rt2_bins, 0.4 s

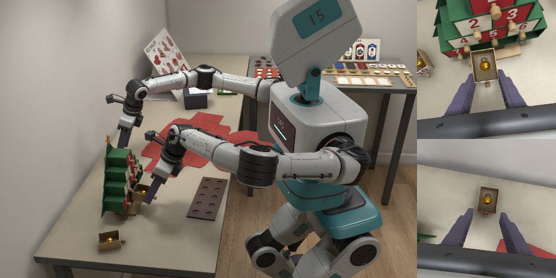R 655 -308 864, 32 -11 -94, -33 -94 0, 56. L 573 1 863, 41 -20 -89, -43 -90 0, 46. Base. Camera 587 1027 1649, -17 -85 -50, -98 21 -3

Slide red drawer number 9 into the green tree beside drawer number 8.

0 130 127 121 128 128 128 144 133 126 128 128 130 128 168 128 128 128
